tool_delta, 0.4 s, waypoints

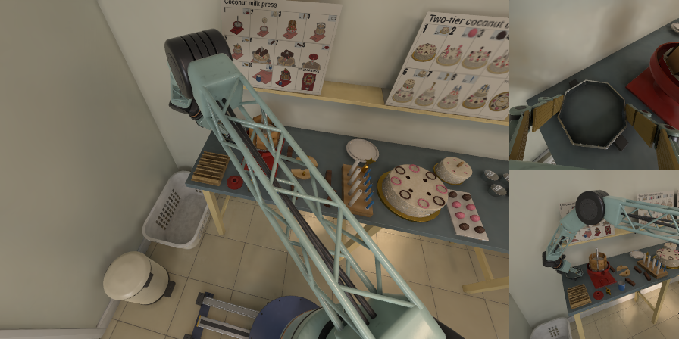R -128 823 874, 53 79 31, 50 0 -86, 148. Base. Camera 844, 0 81 59, 100 0 0

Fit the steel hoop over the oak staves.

R517518427504488542487 B500500500
